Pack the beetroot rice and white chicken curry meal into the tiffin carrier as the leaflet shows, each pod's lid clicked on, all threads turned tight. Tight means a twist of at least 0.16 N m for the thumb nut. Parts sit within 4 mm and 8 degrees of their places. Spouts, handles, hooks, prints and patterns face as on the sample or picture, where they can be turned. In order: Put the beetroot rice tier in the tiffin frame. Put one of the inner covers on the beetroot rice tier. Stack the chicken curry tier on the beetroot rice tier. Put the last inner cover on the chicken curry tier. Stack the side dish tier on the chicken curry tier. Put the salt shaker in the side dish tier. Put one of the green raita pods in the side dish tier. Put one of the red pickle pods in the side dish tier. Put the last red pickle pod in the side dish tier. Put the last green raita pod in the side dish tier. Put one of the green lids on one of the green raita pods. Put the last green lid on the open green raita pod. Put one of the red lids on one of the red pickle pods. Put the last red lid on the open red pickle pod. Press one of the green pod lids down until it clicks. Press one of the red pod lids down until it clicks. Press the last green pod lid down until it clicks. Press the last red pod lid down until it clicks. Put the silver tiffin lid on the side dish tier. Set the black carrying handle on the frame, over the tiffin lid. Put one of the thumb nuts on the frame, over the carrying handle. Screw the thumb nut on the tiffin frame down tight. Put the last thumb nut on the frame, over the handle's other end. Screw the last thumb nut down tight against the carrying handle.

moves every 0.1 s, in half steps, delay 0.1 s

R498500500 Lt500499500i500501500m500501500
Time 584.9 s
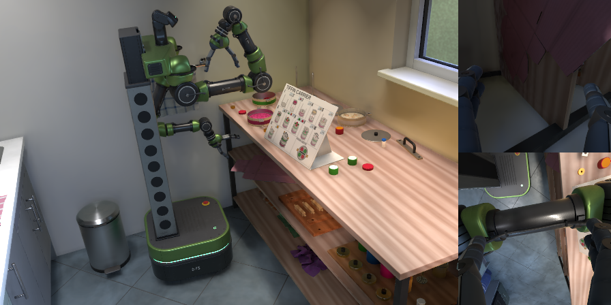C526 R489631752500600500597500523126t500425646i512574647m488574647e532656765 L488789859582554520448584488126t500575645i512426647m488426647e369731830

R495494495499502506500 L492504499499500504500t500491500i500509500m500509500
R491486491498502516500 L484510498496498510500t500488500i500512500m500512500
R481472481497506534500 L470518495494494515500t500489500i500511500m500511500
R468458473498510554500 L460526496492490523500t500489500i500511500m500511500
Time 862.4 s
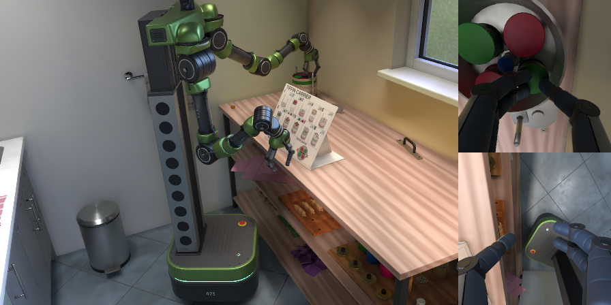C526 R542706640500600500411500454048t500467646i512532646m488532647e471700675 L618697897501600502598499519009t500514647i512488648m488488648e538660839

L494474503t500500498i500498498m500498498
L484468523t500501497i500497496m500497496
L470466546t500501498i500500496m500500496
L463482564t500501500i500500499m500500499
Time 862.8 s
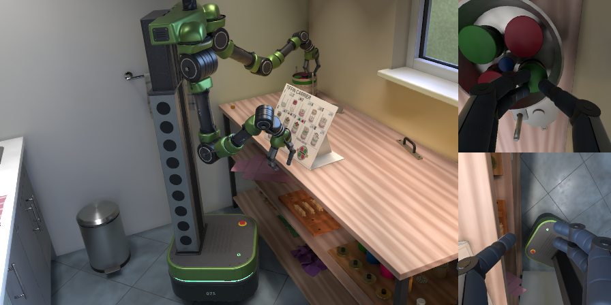C526 R543706641499600499411499454048t500467646i512532646m488532647e471700675 L618695899499600500598501519010t500514645i512487646m488487646e538659839

L464500566t500500501i500501501m500501501
L477516547
L488528523i500501501
L497536505m500500501
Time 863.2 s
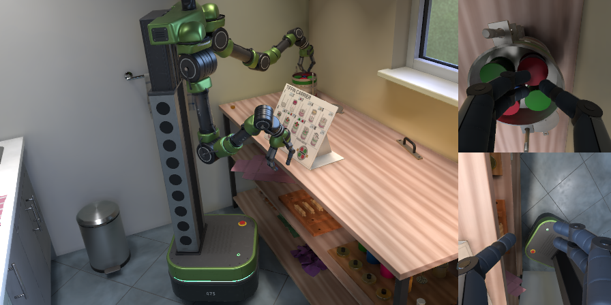C526 R543706641500600500411499454048t500467646i512532646m488532647e471700675 L612694909500600500598500519011t500514645i512487646m488487646e536655846

L498542498
L497542496
L495554497m500501501
L498554498t500501501i500500501
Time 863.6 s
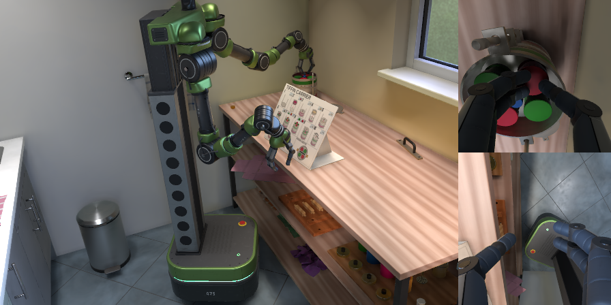C526 R542706640500600500411500454048t500467646i512532646m488532647e471700675 L612697910501600501598499519010t500514645i512487646m488487646e535655846

L498554498i500500502m500500502
Lt500500502m500500503
Li500499503
Lm500499504
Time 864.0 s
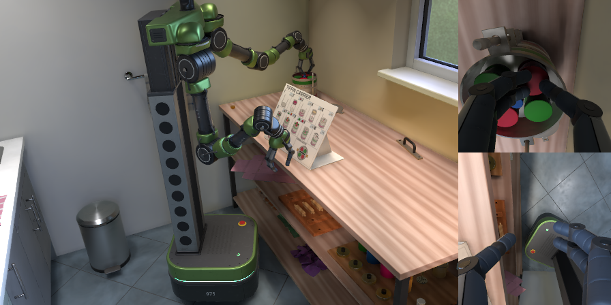C526 R542706640500600500411500454048t500467646i512532646m488532647e471700675 L612697910502600502598498519010t500514646i512488646m488487646e535655846

L498550498
L498532498
L498508498
L498490498t500499499i500498499m500498499
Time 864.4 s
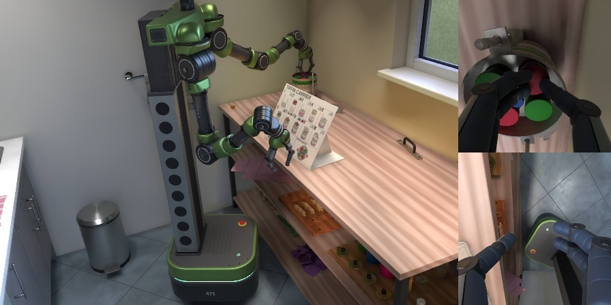C526 R542706640500600500411500454048t500467646i512532646m488532647e471700675 L612697910501600501598499519009t500515647i512488648m488489648e536654846

L495474495t500499497i500497497m500497497
L471466485m500495496
L444464472t500500499i500499500m500498499
L423484462t500501501i500500501m500500501
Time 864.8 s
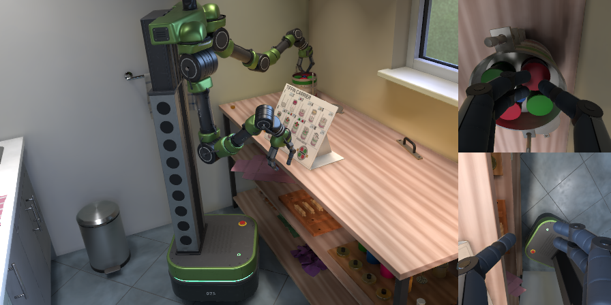C526 R543706641499600499411499454048t500467646i512532646m488532647e471700675 L610694909500600500598500519010t500513644i512486645m488486645e535656845

L426500463
L448518473m500502501
L473530489
L491540496
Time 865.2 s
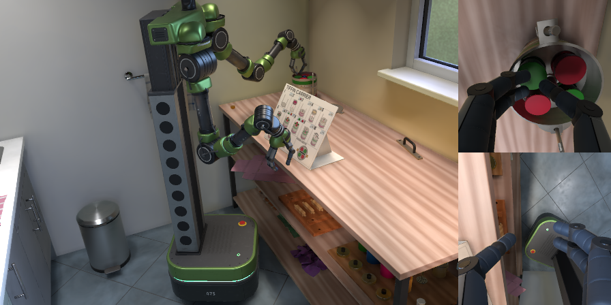C526 R543706641500600500411499454048t500467646i512532646m488532647e471700675 L599693904500600501598500519011t500514645i512486646m488486646e527668841

L498544498
L498544498
L497554496t500500501i500501501m500501501
L498556498t500500502i500501502
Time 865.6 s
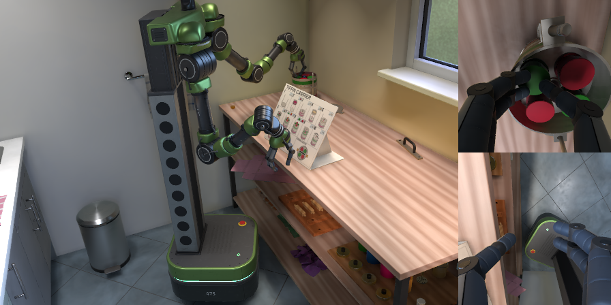C526 R542706640500600500411500454048t500467646i512532646m488532647e471700675 L598698904501600502598499519010t500514645i512487646m488487646e526669840

Li500501503m500501503
Lt500499502m500500503
Lt500499502i500500503m500499503
Li500498502m500498503
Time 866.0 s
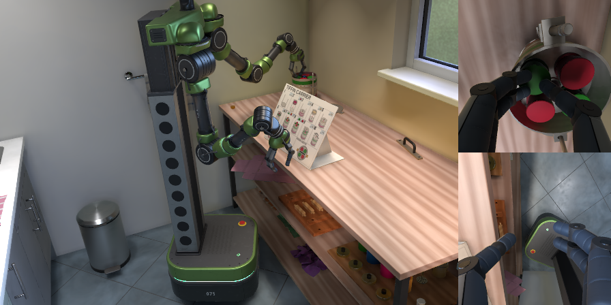C526 R542706640500600500411500454048t500467646i512532646m488532647e471700675 L598697904502600502598498519009t500514646i512488647m488488647e526670840

L500554498
L500534498
L498510498
L498490498t500500498i500499499m500499499
L501474494t500501496i500499497m500498497
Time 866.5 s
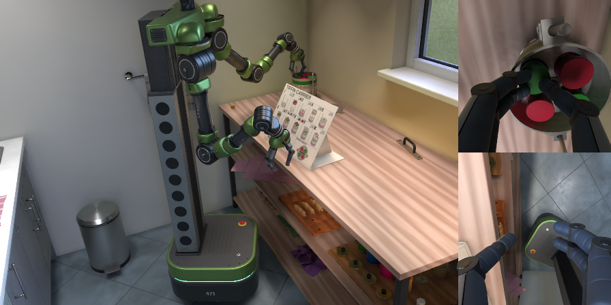C526 R542706640500600500411500454048t500467646i512532646m488532647e471700675 L598697904501600501598499519009t500514647i512488648m488488648e526669840

L511466471t500501496i500499498m500498496
L520464447t500501499i500499500m500499499
L529482429t500500501i500500501m500500501
L533500428t500500502
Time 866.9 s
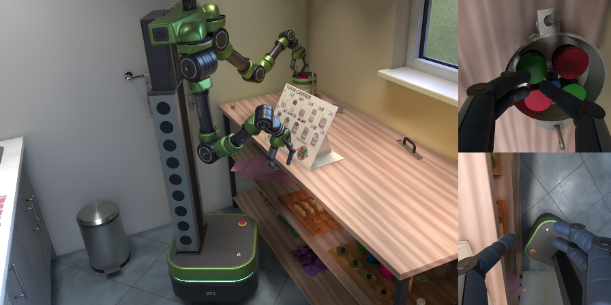C526 R543706641499600500411499454048t500467646i512532646m488532647e471700675 L600693900500600500598500519011t500514643i512487646m488486645e528669839

L523520451m500501501
L512530475
L501538494
L498542498
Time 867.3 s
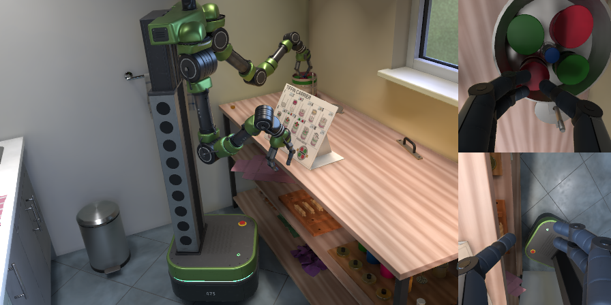C526 R543706641499600500411499454048t500467646i512532646m488532647e471700675 L605695891500600501598500519011t500514645i512487646m488487646e529672833

L496542499
L498550498t500500501
L498552498t500499501i500500501m500501501
Lt500499502i500500502m500500502
